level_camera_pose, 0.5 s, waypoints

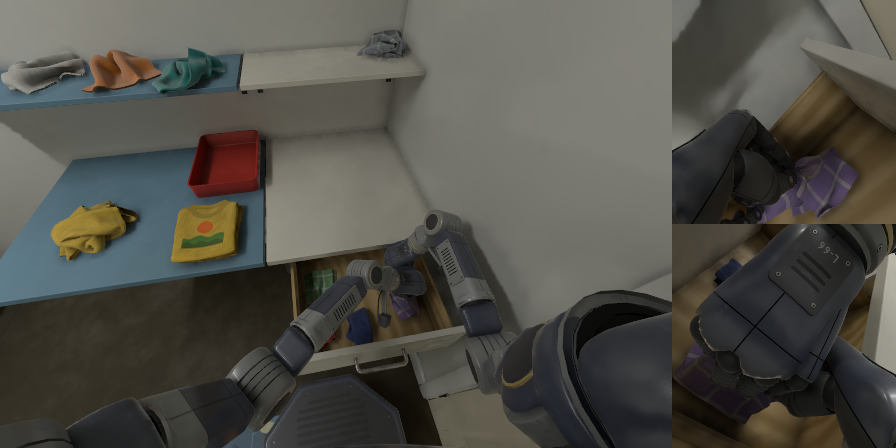R 195 724 375, 21 97 12, -96 23 -17, 0, tips 19 44 124, 20 59 124, 8 52 126, -13 50 121, -27 52 109. L 212 723 300, 17 97 18, -98 18 -5, 0, tips 13 -33 124, 17 -47 124, 4 -46 126, -12 -47 122, -27 -49 109. Base. Head -10 52. Camera 1410, -1 79 61, 100 1 0
R549681344521597512404523483000t500500500i500500500m500500500r500500500l500500500 L553681325517597518402518495000t500500500i500500500m500500500r500500500l500500500 B500500500 E500500

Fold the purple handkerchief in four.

R549672344517598512403519483000t502536478i500481492m497487493 L553672325513598518401514495000t504481494i502511495m501506497
